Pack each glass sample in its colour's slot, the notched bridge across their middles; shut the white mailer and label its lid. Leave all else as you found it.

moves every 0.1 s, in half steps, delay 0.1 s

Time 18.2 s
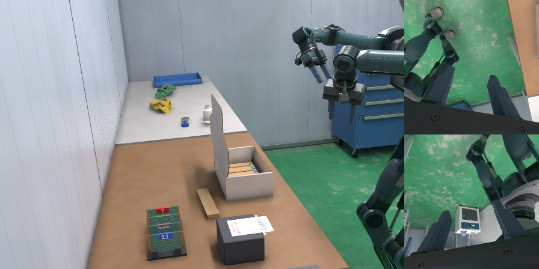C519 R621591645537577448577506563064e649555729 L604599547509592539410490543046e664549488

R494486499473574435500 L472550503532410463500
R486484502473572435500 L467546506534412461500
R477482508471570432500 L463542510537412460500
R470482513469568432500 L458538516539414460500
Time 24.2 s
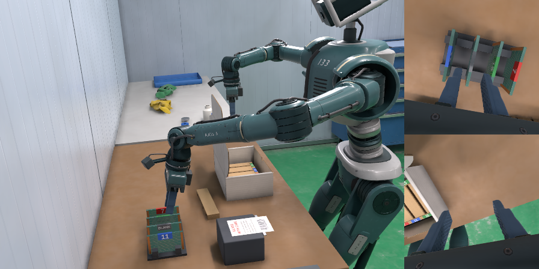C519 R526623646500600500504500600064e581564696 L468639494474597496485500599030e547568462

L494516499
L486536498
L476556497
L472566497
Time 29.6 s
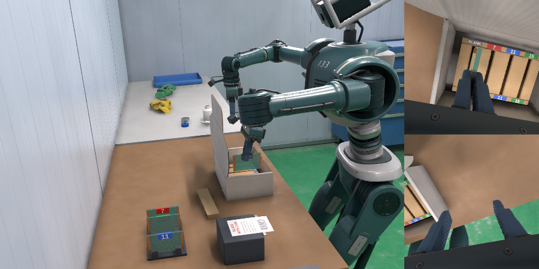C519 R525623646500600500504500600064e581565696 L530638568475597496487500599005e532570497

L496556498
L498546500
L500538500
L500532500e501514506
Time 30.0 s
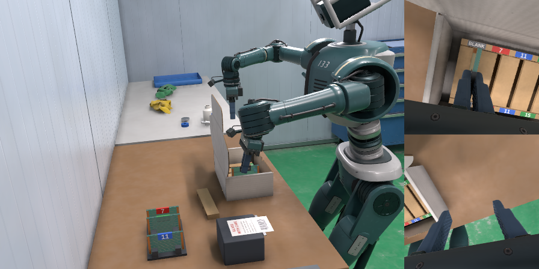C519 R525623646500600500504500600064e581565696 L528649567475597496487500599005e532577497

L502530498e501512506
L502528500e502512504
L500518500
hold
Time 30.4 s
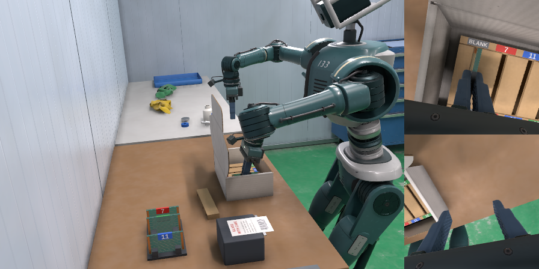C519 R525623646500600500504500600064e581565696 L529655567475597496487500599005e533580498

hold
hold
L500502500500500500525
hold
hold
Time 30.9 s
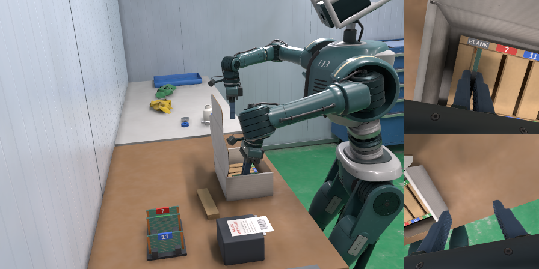C519 R526623646500600500504500600064e581565696 L529655567475597496487500599010e533580498

hold
hold
hold
L500488500
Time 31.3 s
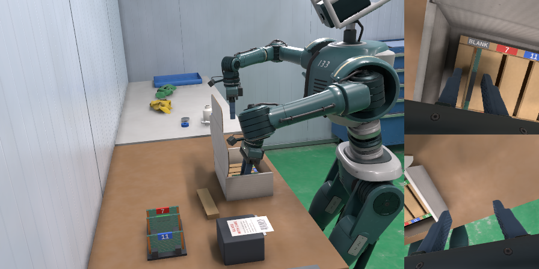C519 R525623646500600500504500600064e581565696 L529656567475597496487500599030e533581498

L500466500
L507442487
L522428464
L529436437e511458435
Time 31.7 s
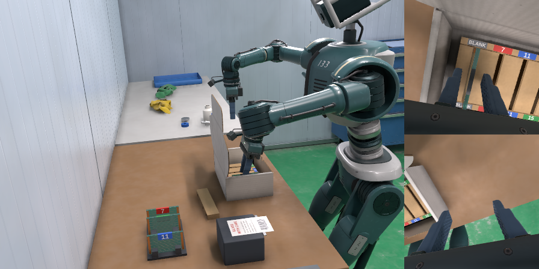C519 R525623646500600500504500600064e581565696 L529649566475597496487500599030e532577496

L526462408500498500500e524464406
L520484392
L518494387
L516494387
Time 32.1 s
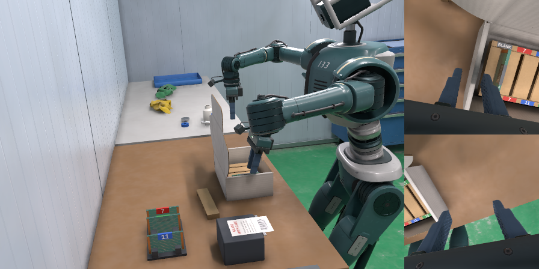C519 R525623646500600500504500600064e581565696 L534640549474597497486500599030e537570478

L512494389e581482386
L498496391e592484393
L475496395e597486406
L445498410e579488436
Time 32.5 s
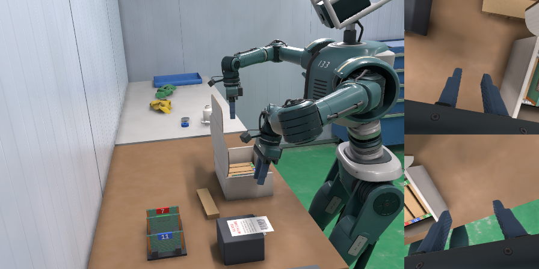C519 R525623646500600500504500600064e581565696 L536639526474597497486500599030e554567455

L417500435e539490470
L400504457e504496496
L391504470e480494514
L388502478e470494521
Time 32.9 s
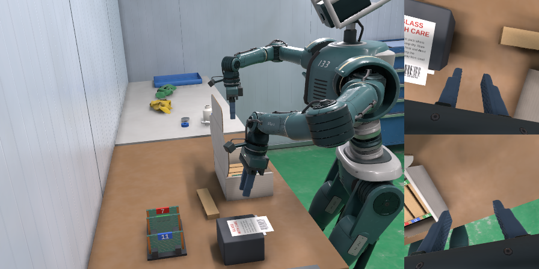C519 R526623646500600500504500600064e581565696 L521639511474597496486500599030e564566447

L387502482e463498528
L389502484e458498536
L387500488
L386498492500498502500
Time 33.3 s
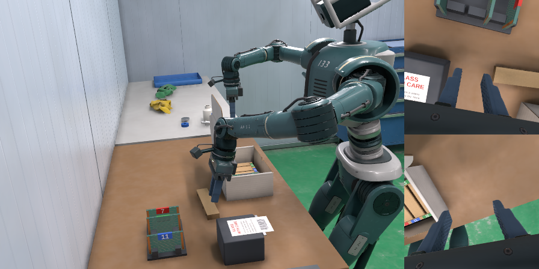C519 R526623646500600500504500600064e581565696 L498639507475597496486500599030e557565452

L388498496
L400498499
L421498502
L451498503
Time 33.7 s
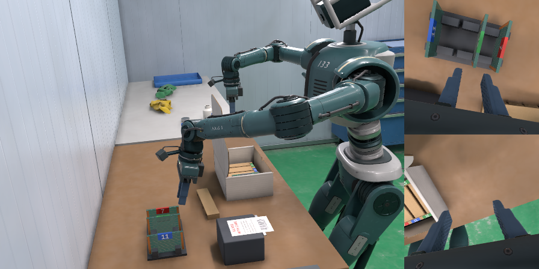C519 R525623646500600500504500600064e581565696 L474639506475597496485500599030e546567463

L480500502
hold
L500500500
hold
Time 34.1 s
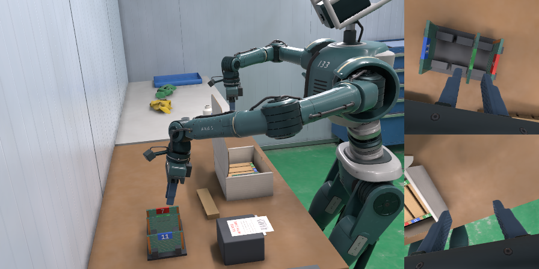C519 R525623646500600500504500600064e581565696 L468639506474597496485500599030e543568468

Re500488500 L496508500
L488524499
L478546496
L468568495
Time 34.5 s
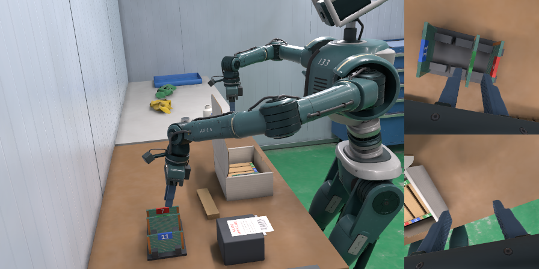C519 R526623646500600500504500600064e581563696 L466642506474597496485500599030e543568469

L468568497
L478556498
L488536499
L496516500
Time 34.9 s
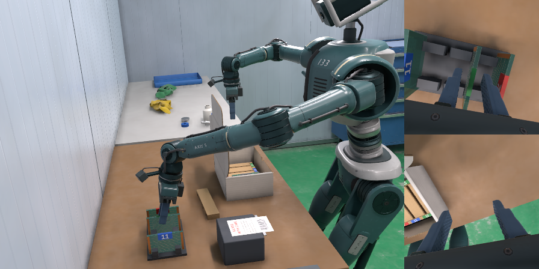C519 R525623646500600500504500600064e581563696 L461655505475597496485500599030e539577476

hold
hold
L500498500500500500470
hold
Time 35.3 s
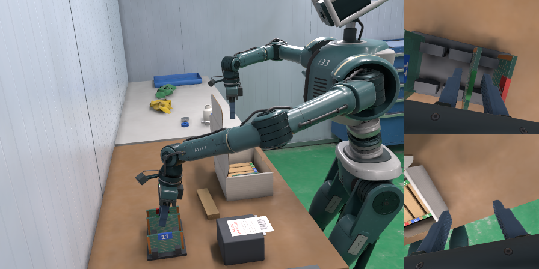C519 R526623646500600500504500600064e581563696 L461656505474597496485500599029e539578477

hold
hold
hold
hold
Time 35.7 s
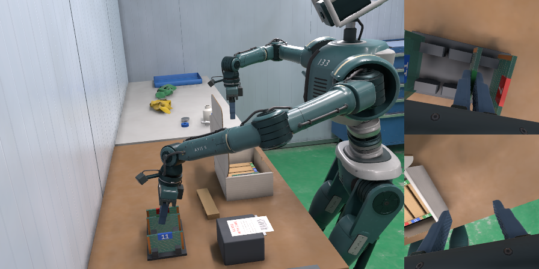C519 R525623646500600500504500600064e581563696 L461656505474597496485500599005e539578477

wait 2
L500484500
L502466500
L508440499e509462477
L522426500e512454467
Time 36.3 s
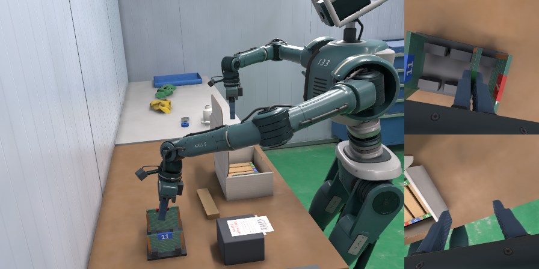C519 R525623646500600500504500600064e581563696 L461651505474597496485500599005e539576476

L548420499e526446448
Re500504500 L576430500
L597450500
L610474502
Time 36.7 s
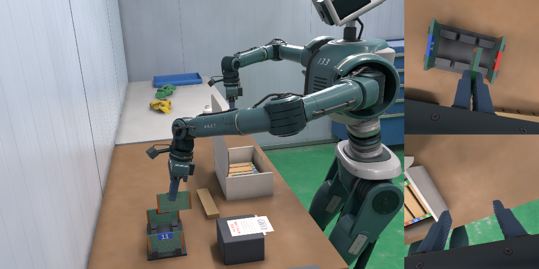C519 R525623646500600500504500600064e581563696 L473635505473596496485500599005e545566465

L614486506
L616494511e549488453
L615496515
L614496520
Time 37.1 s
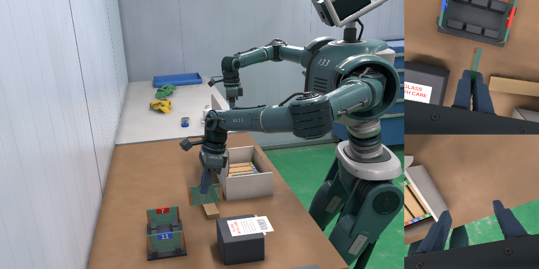C519 R526623646500600500504500600064e581564696 L496633506473596496485500599005e556563453

L614498522
L614498524500502498500
L614498528e522500486
L607498536e507500495
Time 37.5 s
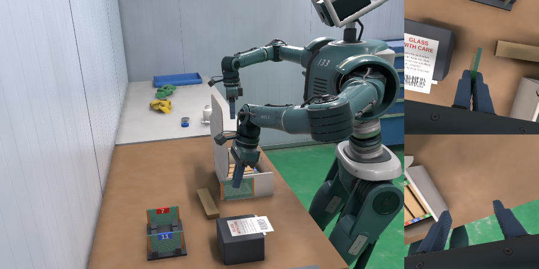C519 R525623646500600500504500600064e581564696 L520632511473596496486500599005e565563446

L588498560e468500521
L563500583e428504555
L529502604e400504586
L504502613e396504607
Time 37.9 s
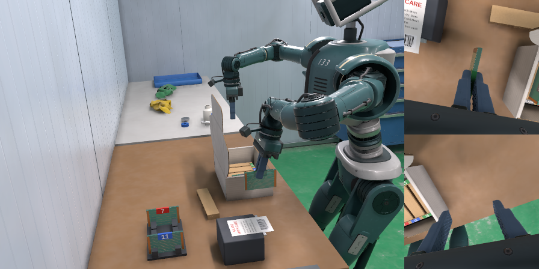C519 R526623646500600500504500600064e581564696 L537632524474596496486500599005e559563451

L489502616e407504617
L484502615e425506617
L484504613e439510616
L484500615e453506616
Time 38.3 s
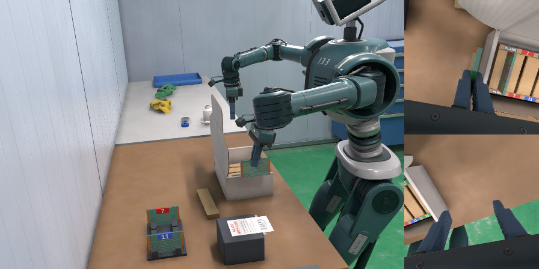C519 R526623646500600500504500600064e581563696 L534632548474597496486501599005e539565475

L484500615e465510617
L484500615e476510614
L484502613e484506607
L484502613
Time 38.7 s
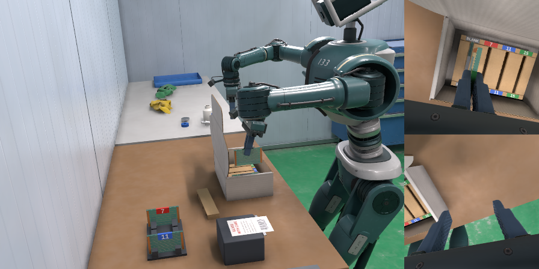C519 R525623646500600500504500600064e581564696 L531632572475597496486501599005e531566499

L484502613
L484500611
L486500591
L489502565
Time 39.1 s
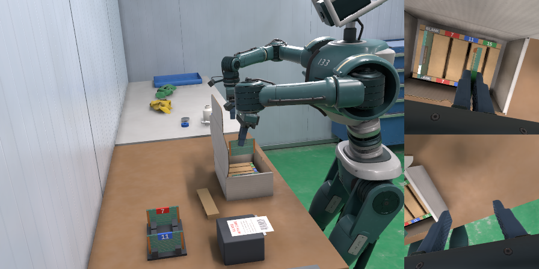C519 R525623646500600500504500600064e581564696 L528633596475597496486501599005e531569522

L492500533
hold
hold
hold
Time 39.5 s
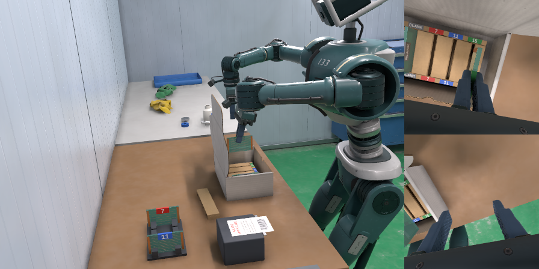C519 R525623646500600500504500600064e581564696 L527633602475597496486500599005e533570530

hold
L492518499
L484538496e500510498
L484556496
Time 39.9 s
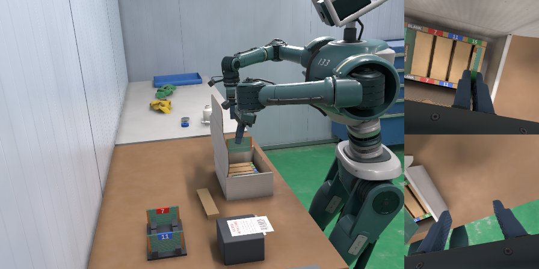C519 R526623646500600500504500600064e581564696 L526635602475597496486500599005e533570530

L488562497
L496558500
L500548500500502502500
L502538500
